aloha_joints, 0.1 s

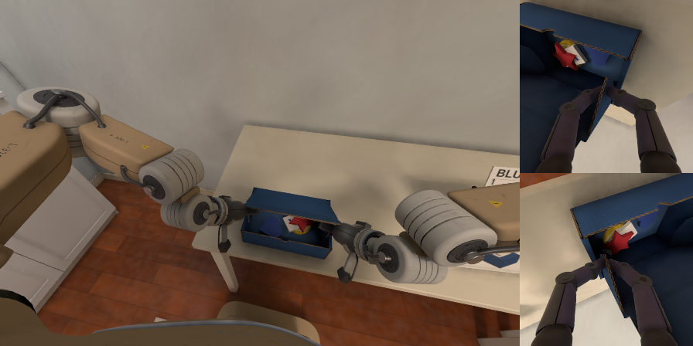R joints 90 23 -111 131 -63 -51 114, 371 -106 891, 53 28 -80, 13 91 41, 0, tips 0 -8 145, 0 6 146. L joints 88 27 -109 132 -59 -51 105, 374 114 893, 53 -31 -79, -9 91 -42, 0, tips 0 7 145, 0 -8 146. Torso joints 504. Base. Camera 100 21 1377, 66 15 -74, 22 -98 0
[1.542, 0.478, -1.907, 2.298, -1.033, -0.890, 1.836, 0.00, 0.000, 0.007, 0.145, 0.000, -0.008, 0.146, 1.567, 0.403, -1.935, 2.292, -1.105, -0.895, 1.996, 0.00, 0.000, -0.008, 0.145, 0.000, 0.006, 0.146, 0.504, 0.000, 0.000, 0.000]

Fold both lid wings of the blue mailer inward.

[1.547, 0.470, -1.909, 2.278, -1.030, -0.860, 1.832, 0.00, 0.000, -0.004, 0.140, 0.000, 0.009, 0.139, 1.568, 0.406, -1.934, 2.290, -1.103, -0.885, 1.993, 0.00, 0.000, 0.003, 0.140, 0.000, -0.011, 0.137, 0.503, 0.000, 0.000, 0.000]
